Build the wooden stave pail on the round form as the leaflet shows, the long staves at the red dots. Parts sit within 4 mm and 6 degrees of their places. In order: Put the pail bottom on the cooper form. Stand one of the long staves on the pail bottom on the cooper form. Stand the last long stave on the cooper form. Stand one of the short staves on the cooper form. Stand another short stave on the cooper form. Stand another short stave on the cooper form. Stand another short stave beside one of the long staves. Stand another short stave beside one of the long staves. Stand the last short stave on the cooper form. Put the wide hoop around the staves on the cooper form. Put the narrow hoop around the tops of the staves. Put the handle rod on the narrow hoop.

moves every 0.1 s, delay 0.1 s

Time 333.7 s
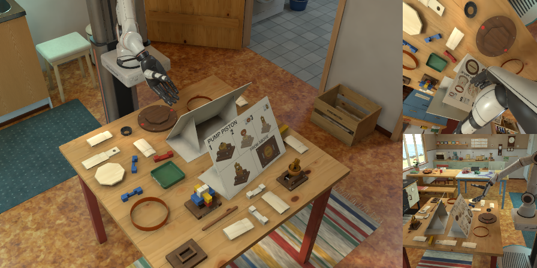C543 R462790641567510426512596524136t521484675i530649677m506649678r482650673l460647646e403694769

R471522471518519486500
R470522470517520485500
R470521469516520485500
R469521468516520484500
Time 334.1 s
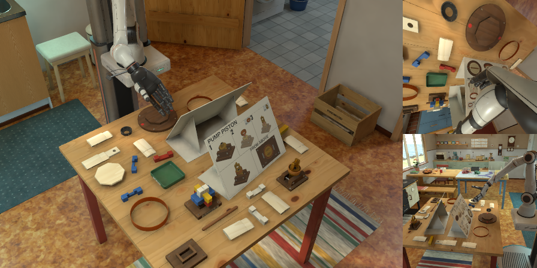C543 R448800627546521414542580542136t521484675i530649677m506649678r482650673l460647646e404695752

R468521467515520484500
R468522467514520484500
R467523466514520484500
R466524465514521484500
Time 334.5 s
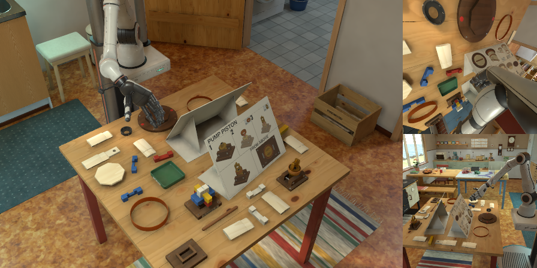C543 R433811612526533409573555541136t521484675i530649677m506649678r482650673l460647646e401700734

R465525464513521484500
R465527465513521484500
R464530464513522484500
R465532464512522484500
